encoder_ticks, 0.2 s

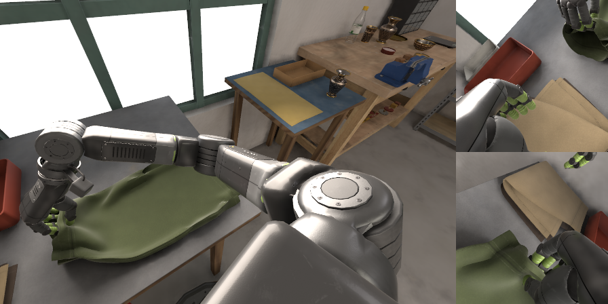R joints 62 15 -56 89 72 -80 -27, 469 39 82, 0 -4 -100, 6 100 -4, 0, tips 17 46 120, 22 61 125, 4 61 125, -13 57 122, -28 58 109. L joints 22 56 3 124 70 -88 2, 413 312 151, 0 0 -100, -87 50 0, 62, tips 15 -9 125, 21 -85 126, 4 -86 125, -12 -86 122, -28 -88 109. Torso joints 249. Base. Head -48 45. Camera 85 -59 556, 41 -53 -74, -74 -67 6
2757,2221,1416,3062,2869,1138,1735,0,17,46,120,22,61,125,4,61,125,-13,57,122,-28,58,109,2299,2685,2077,3457,2846,1047,2072,62,15,-9,125,21,-85,126,4,-86,125,-12,-86,122,-28,-88,109,249,0,0,2048,1498,2560

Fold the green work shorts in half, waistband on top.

2766,2229,1424,3072,2879,1126,1740,0,20,73,104,20,40,116,4,51,120,-13,57,121,-28,58,109,2299,2685,2077,3457,2846,1047,2072,62,15,-8,124,22,-85,126,4,-86,125,-12,-86,122,-28,-88,109,249,0,0,2048,1498,2560
